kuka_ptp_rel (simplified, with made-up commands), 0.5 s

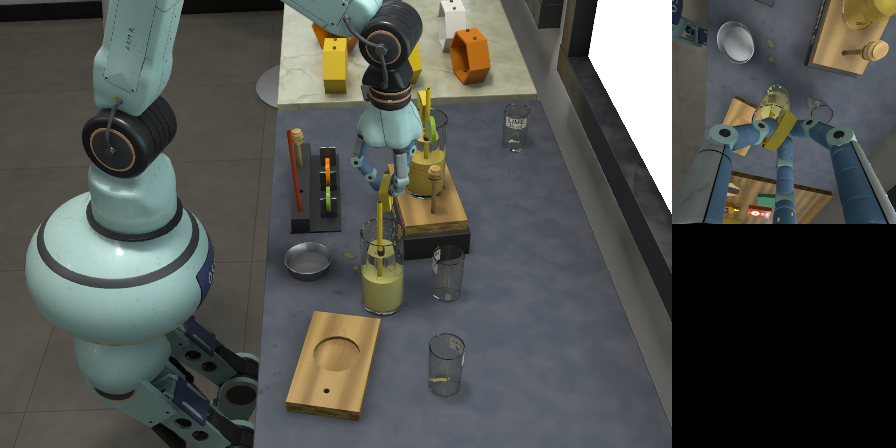R joints 19 5 107 3 61 -8, 390 -134 225, -1 1 -100, 97 -22 -1, 13, tips 0 -17 146, 11 8 144, -11 8 144. Torso joints 272. Base. Camera 306 -1176 997, 0 78 -63, 100 -3 -4

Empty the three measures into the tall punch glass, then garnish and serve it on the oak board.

PTP_REL {A1 -0.57, A2 2.27, A3 0.26, A4 -0.78, A5 -1.02, A6 1.82}
GRIP(0.0)
